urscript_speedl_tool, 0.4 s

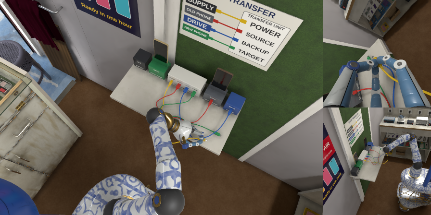R 179 1031 316, 78 61 -16, -59 79 13, 3, tips 0 -6 142, 11 1 145, -12 1 145. Base. Camera 1089, 1 91 41, 100 -1 0

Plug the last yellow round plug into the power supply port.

speedl(in_tool([-0.034, 0.074, -0.232, 0.01, -0.42, -0.34]), a=5)
rq_move(255)
set_thumb([0.000, 0.000, 0.000])
set_index([0.000, 0.000, 0.000])
set_middle([0.000, 0.000, 0.000])
set_base([0.000, 0.000, 0.000])
